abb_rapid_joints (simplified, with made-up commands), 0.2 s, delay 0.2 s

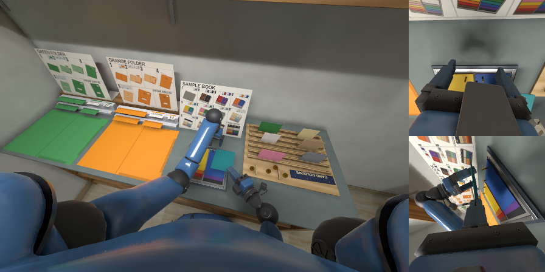R joints 1 -44 136 61 -37 -148, 356 -105 109, 82 51 -26, -28 -3 -96, 1. L joints -27 29 87 -2 -112 6, 550 -18 63, 8 -1 -100, -36 -93 -2, 94. Torso joints 655. Base. Camera 102 5 731, 58 3 -81, 6 -100 0
T_ROB_R: MoveAbsJ [1.4,-44.1,136.1,61.4,-36.9,-148.2], v10, fine, tool0;
T_ROB_R: g_MoveTo 1.4;
T_ROB_L: MoveAbsJ [-27.1,28.8,87.4,-1.6,-111.8,5.6], v10, fine, tool0;
T_ROB_L: g_MoveTo 94.0;
Set_torso [654.8];
Set_base [0.0,0.0,0.0];

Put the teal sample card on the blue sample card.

T_ROB_R: MoveAbsJ [-4.6,-38.8,125.6,75.1,-31.4,-159.2], v300, fine, tool0;
T_ROB_R: g_MoveTo 0.4;
T_ROB_L: MoveAbsJ [-27.1,28.7,87.5,-1.6,-111.8,5.6], v10, fine, tool0;
